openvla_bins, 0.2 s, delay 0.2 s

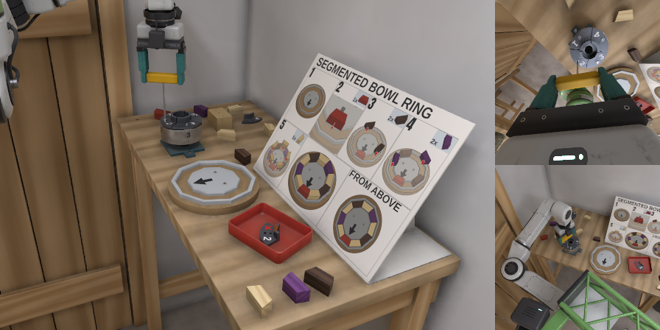R -197 -205 1071, -4 88 48, 100 6 -4, 75. Base. Camera 527, 4 -88 -48

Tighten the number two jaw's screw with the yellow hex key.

128 127 127 126 181 157 176 128 128 128
